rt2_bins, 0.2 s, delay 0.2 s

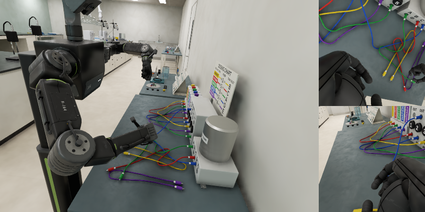R 340 -39 142, -63 36 -69, 50 86 -2, 11, tips 14 23 90, 15 56 92, 5 36 63, -9 34 55, -18 33 50. L 328 246 366, -26 -91 -32, -43 -18 88, 11, tips 14 -23 91, 14 -56 92, 6 -37 62, -9 -33 55, -18 -33 50. Base. Camera 457 -748 628, -2 91 -41, 99 6 9

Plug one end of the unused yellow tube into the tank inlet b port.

0 129 125 116 122 111 146 220 128 128 128 128 128 128 128 128 128 128 128 128 128 128 128 128 128 128 128 128 128 218 128 128 128 128 128 128 128 128 128 128 128 128 128 128 128 128 128 128
